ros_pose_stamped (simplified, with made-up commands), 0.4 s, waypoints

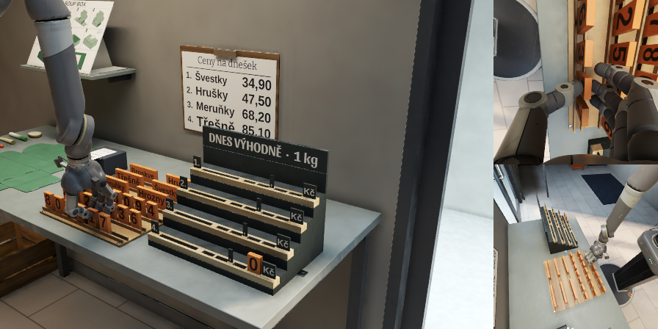R 419 -32 913, 12 24 -96, 96 21 17, 8, tips 0 -1 170, 30 37 178, 0 31 179, -30 37 178. Camera -56 -1275 1517, 61 71 -34, 76 -65 0
pose: {position: {x: 0.4191, y: -0.0322, z: 0.9135}, orientation: {x: -0.616, y: -0.776, z: -0.133, w: 0.028}}
gripper: {position: 0.0083}
thumb: {thumb_x: 0.0000, thumb_y: -0.0005, thumb_z: 0.1697}
index: {index_x: 0.0303, index_y: 0.0372, index_z: 0.1785}
middle: {middle_x: 0.0000, middle_y: 0.0311, middle_z: 0.1790}
ring: {ring_x: -0.0303, ring_y: 0.0372, ring_z: 0.1785}

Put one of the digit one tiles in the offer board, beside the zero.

pose: {position: {x: 0.4192, y: -0.0323, z: 0.9262}, orientation: {x: -0.616, y: -0.776, z: -0.133, w: 0.028}}
gripper: {position: 0.0000}
thumb: {thumb_x: 0.0000, thumb_y: -0.0002, thumb_z: 0.1700}
index: {index_x: 0.0303, index_y: 0.0369, index_z: 0.1784}
middle: {middle_x: 0.0000, middle_y: 0.0255, middle_z: 0.1778}
ring: {ring_x: -0.0303, ring_y: 0.0369, ring_z: 0.1784}
